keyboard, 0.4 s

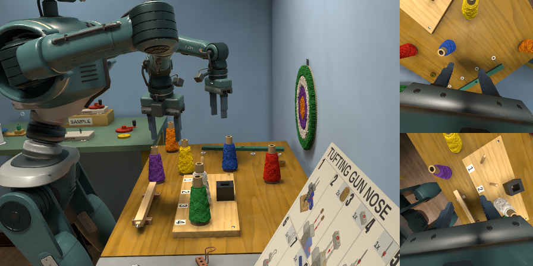R -111 307 1150, 1 98 20, 95 5 -30, 62. L 51 310 1425, -1 100 -1, -46 0 89, 58. Base. Camera 494, -1 26 97, 100 5 0

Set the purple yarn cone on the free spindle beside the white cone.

R> a35 f18 w84 i4 q10 l2
